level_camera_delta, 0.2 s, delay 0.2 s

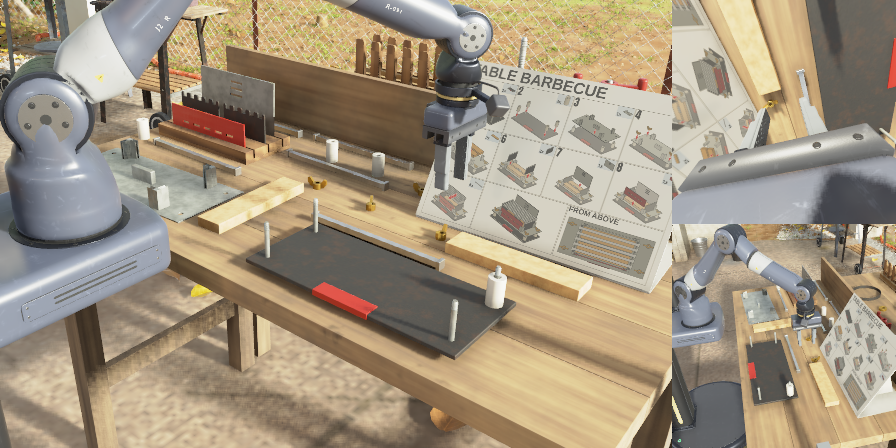R 189 439 1044, 1 100 -1, -64 0 -77, 45. Base. Camera 582, 1 45 89, 100 -2 0

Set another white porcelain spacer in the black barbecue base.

R470506615501500500500
